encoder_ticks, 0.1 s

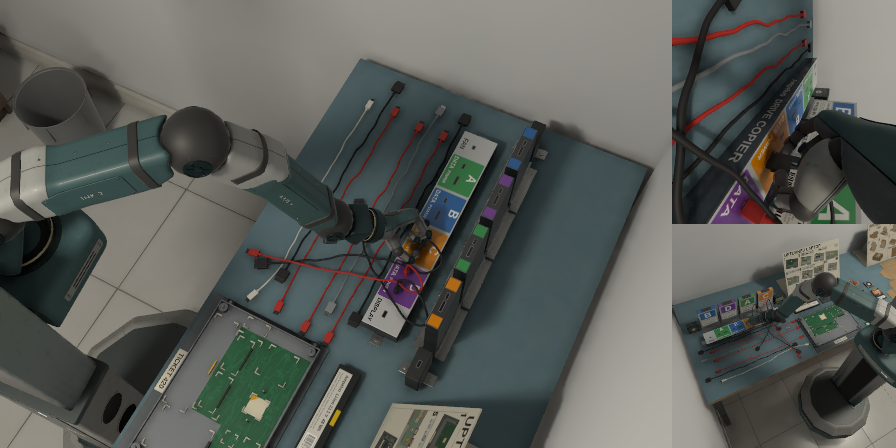R joints 58 71 86 -29 -62, 392 -585 46, -21 -67 -71, 97 -23 -7, 8, tips 16 31 107, 21 63 110, 6 45 63. Torso joints 768. Base. Camera -211 -755 1431, 39 23 -89, 38 -92 -7
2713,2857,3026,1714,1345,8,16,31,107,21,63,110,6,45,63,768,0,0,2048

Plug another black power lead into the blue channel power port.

2708,2843,3033,1722,1348,0,18,43,101,21,48,102,7,45,62,768,0,0,2048
